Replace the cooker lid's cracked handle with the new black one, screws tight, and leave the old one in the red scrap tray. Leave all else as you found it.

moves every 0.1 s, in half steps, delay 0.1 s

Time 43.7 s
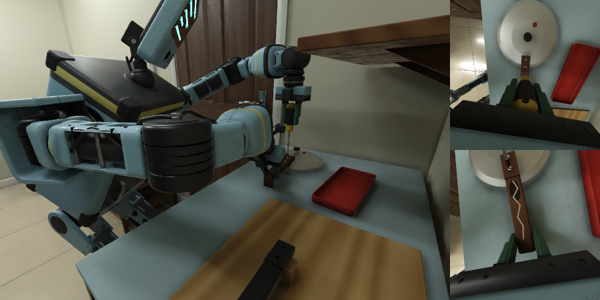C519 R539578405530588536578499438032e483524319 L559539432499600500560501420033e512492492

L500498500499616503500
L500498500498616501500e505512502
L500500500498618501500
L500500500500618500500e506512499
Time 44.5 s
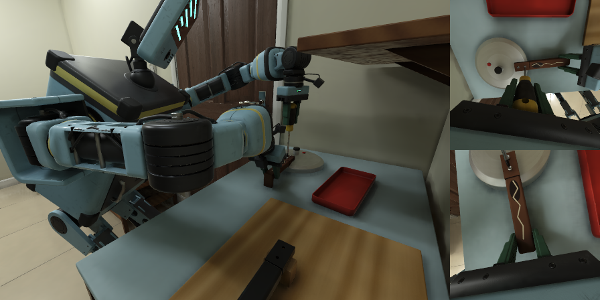C519 R539578405530588536578499438032e483524319 L559539432499600501410500457033e515498492

L500500500498618501500
L500500500500618500500e503508501
L499500498501618502500
L499498498501616502500e502506499
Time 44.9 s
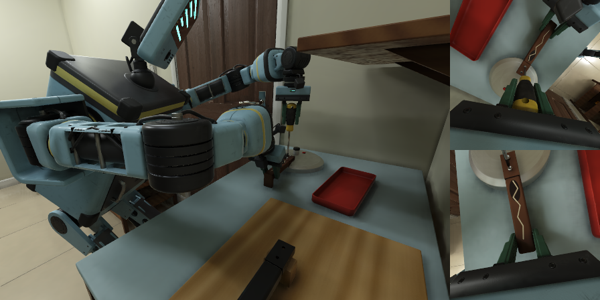C519 R539578405530588536578499438032e483524319 L559539432500600501410500543033e515500492

L500500500500616500500
L500500500498618501500e502508504
L500500500499618503500
L502500499500618500500
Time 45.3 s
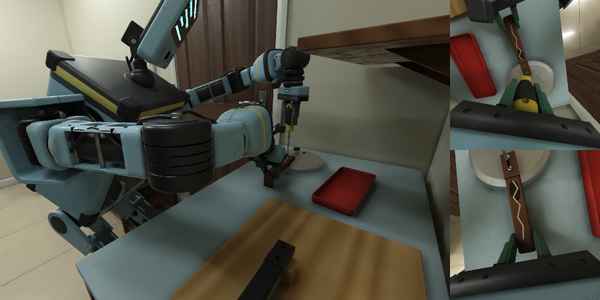C519 R539578405530588536578499438032e483524319 L559539432500600501476499597033e516502493

L501500497500618500500e501508502
L500500500501608502500
L500508500499568503500
L500516500498524501500
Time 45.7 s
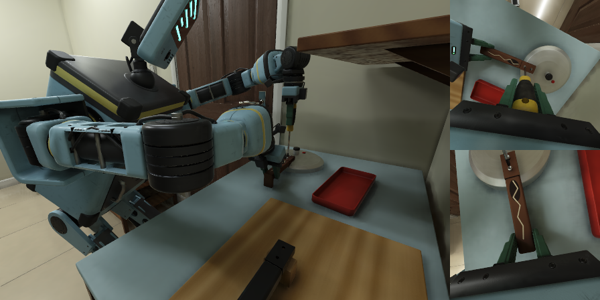C519 R539578405530588536578499438032e483524319 L560540432501600501554499584033e517504492

L498512501
hold
hold
hold
L500508500500450500500e498492501
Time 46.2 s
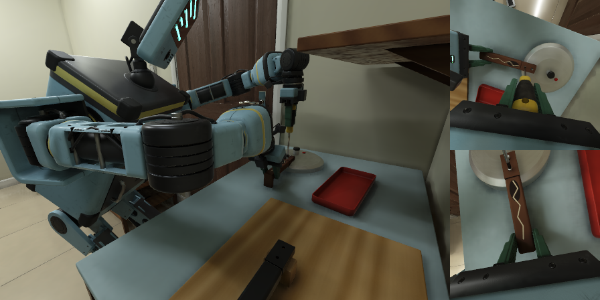C519 R539578405530588536578499438032e483524319 L559541432501600500558500582033e517506493

L500508500500402500500
L501508502500384500500
L501508502500382500500e498494501
L500508500500380500500e497488499
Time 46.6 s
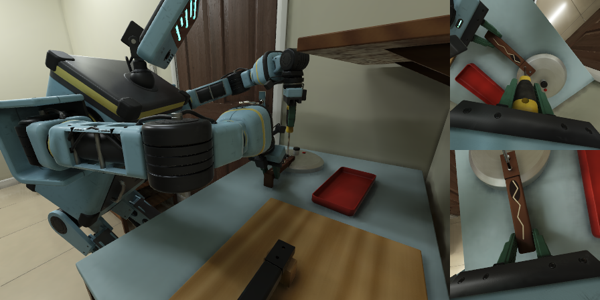C519 R539578405530588536578499438032e483524319 L559541432501600500505500600033e516504493

L500508500502380499500e498490496
L500508500503380501500e498494496
L501508502500380500500e499494498
L501508502500380500500e499494498
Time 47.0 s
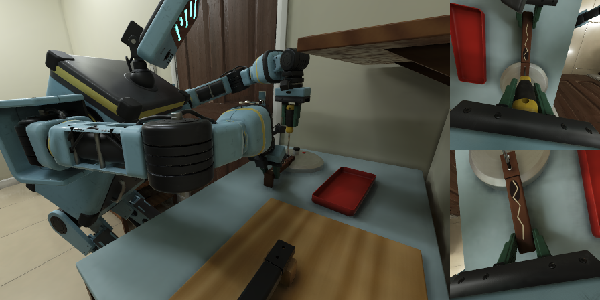C519 R539578405530588536578499438032e483524319 L559541432501600501426500567033e516502493

L500508500500380500500e497492499
L500508500500380500500e497490499
L500508500500380500500e499494498
L500508500500380500500e497492499
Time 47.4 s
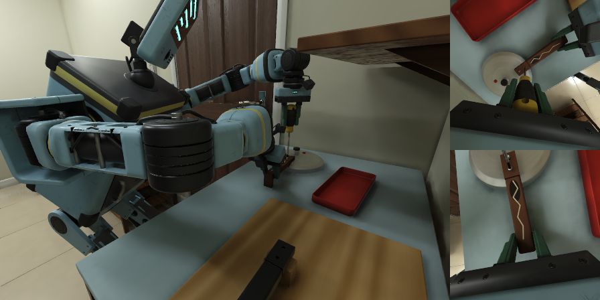C519 R539578405530588536578499438032e483524319 L559541432500600501401500485033e515499493

L500508500500380500500e497490499
L500508500500380500500e497490499
L500508500500380500500e496486497
L500508500500380500500e496488497
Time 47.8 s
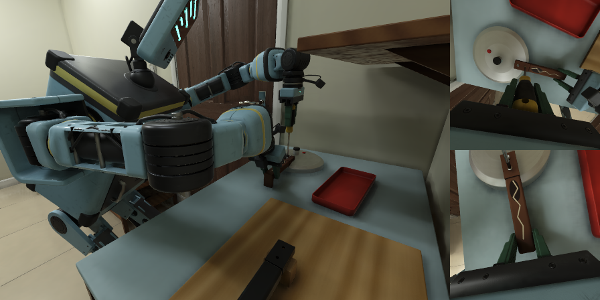C519 R539578405530588536578499438032e483524319 L559540432500600500440500420033e514497493

L500508500500380500500e496488497
L500508500500380500500e496488497
L501508502500380500500e496488500
L501508502500380500500e496488497
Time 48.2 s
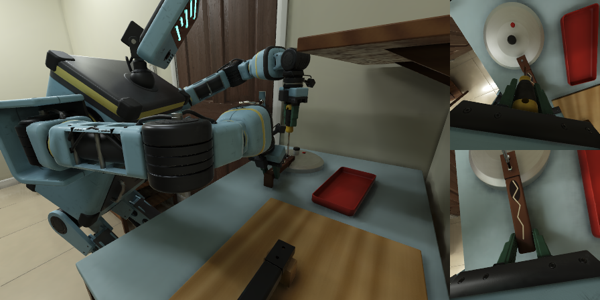C519 R539578405530588536578499438032e483524319 L559540432500600500535500406033e513494492

L501508502502388499500e495488498
L500500500502430499500e496488496
L501492502500482500500
L501490502501542502500
